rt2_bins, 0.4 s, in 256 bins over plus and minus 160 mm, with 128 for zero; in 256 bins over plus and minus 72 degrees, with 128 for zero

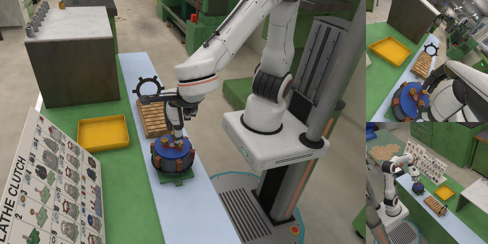R 460 105 1008, -3 -3 -100, -9 -100 3, 44, tips 21 31 177, 33 96 178, 9 97 178, -14 57 94, -30 56 85. Base. Camera 642 705 1498, -26 -77 -59, -95 30 4

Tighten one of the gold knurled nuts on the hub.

0 124 134 132 125 126 146 211 129 138 126 128 122 126 128 122 126 128 129 126 128 128 126 128 128 128
